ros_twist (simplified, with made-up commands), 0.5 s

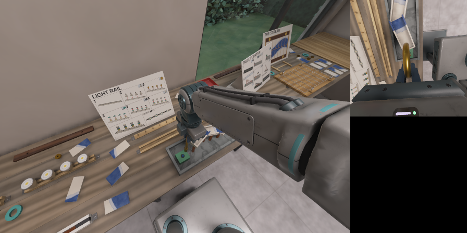R 114 382 263, 0 -1 -100, 0 -100 1, 12. Base. Head 60 54. Camera -40 214 718, 29 51 -81, 87 -50 0

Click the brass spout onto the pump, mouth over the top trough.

twist: {linear: {x: -0.002, y: 0.001, z: -0.043}, angular: {x: 0.00, y: 0.00, z: 0.00}}
gripper: {position: 0.000}
cmd_vel: {linear: {x: 0.000, y: 0.000}, angular: {z: 0.000}}
head: {pan: 0.00, tilt: 0.00}
